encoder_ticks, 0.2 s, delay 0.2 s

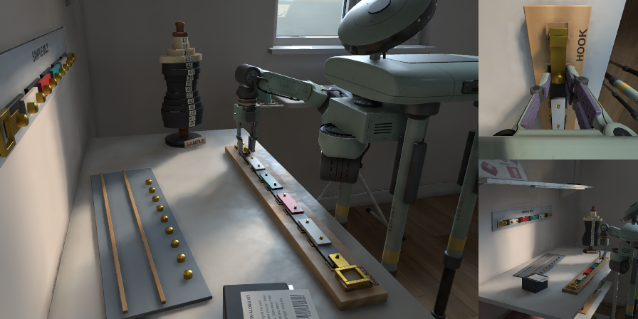R joints 119 103 -61 122 -63 106 100, 425 -292 56, 0 0 -100, -100 0 0, 27. Torso joints 448. Base. Camera 809 947 514, -26 -89 -37, -96 27 2
3404,3221,1352,3431,1331,3260,3184,27,448,0,0,2048

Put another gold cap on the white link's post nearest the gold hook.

3396,3267,1361,3400,1366,3253,3179,27,448,0,0,2048
